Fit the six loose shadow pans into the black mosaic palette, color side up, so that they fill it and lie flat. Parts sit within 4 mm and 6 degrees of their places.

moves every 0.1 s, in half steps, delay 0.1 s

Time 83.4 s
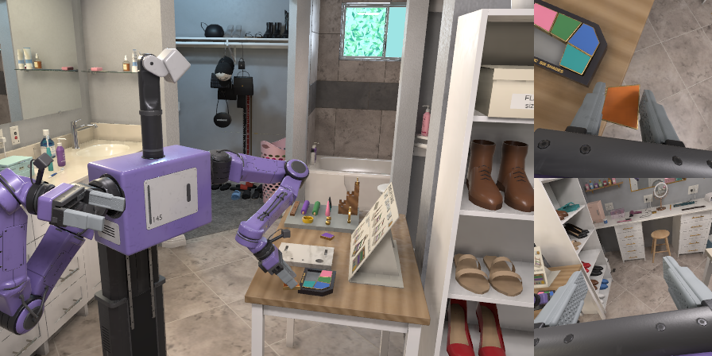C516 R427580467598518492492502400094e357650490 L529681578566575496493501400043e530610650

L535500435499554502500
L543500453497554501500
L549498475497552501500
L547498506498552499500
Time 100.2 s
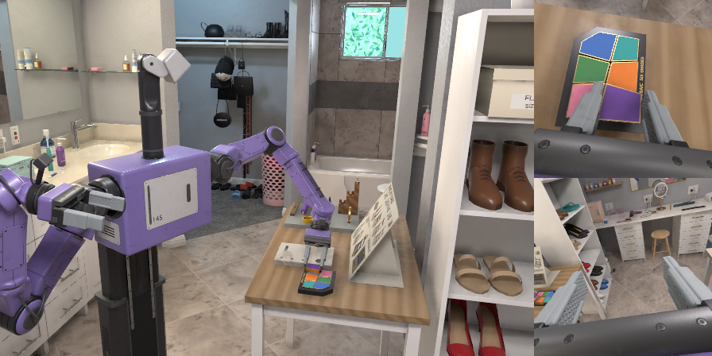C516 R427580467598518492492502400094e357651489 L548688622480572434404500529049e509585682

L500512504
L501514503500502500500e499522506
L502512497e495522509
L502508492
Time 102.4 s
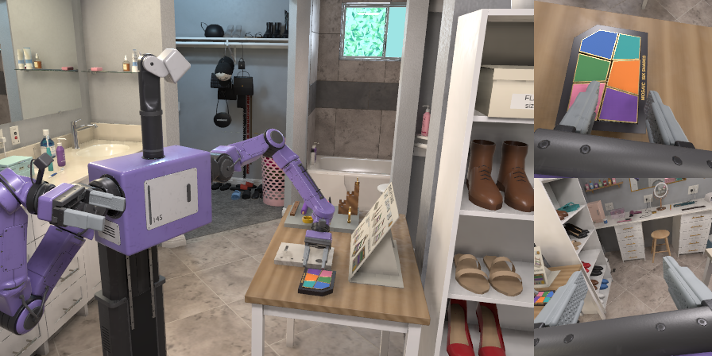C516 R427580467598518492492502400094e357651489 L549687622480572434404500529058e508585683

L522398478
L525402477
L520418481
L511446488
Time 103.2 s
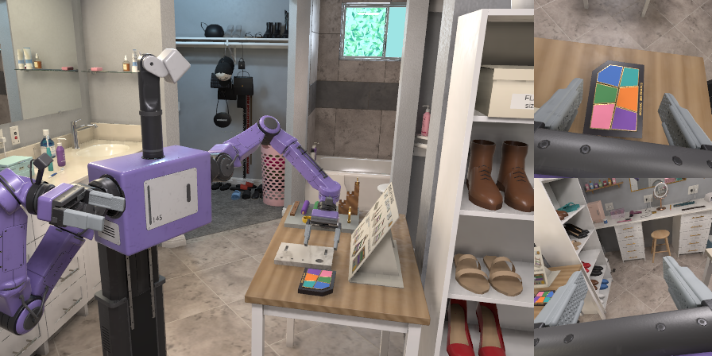C516 R427580467598518492492502400094e357651489 L553667618480572434404500529094e504575682

hold
hold
hold
hold
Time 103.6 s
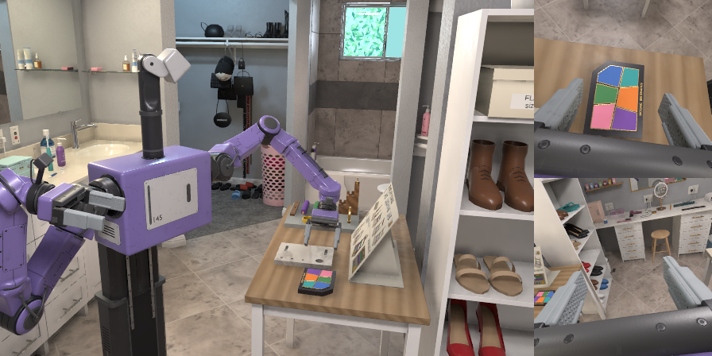C516 R427580467598518492492502400094e357651489 L553667618480572434404500529094e504575682

hold
hold
hold
hold
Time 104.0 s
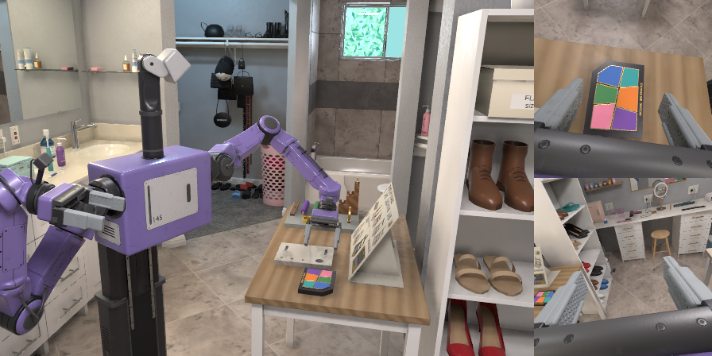C516 R427580467598518492492502400094e357651489 L553667618480572434404500529094e504576682

done
